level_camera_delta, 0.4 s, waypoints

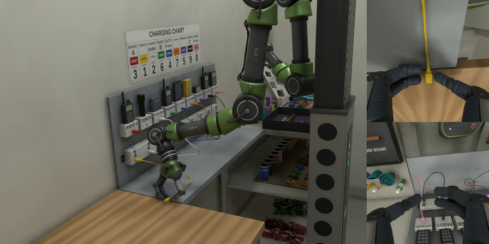R 338 365 1931, -20 97 11, -49 0 -87, 21, tips 0 -19 130, 12 19 130, -12 18 130. L -94 644 1242, -16 97 -16, 75 1 -66, 21, tips 0 19 129, 12 -18 130, -12 -19 131. Base. Camera 646, -2 27 96, 100 6 0

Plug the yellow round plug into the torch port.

R499500500500500500499t500500500i500500500m500500500 L501504500500500500492t500496501i500504501m500505500
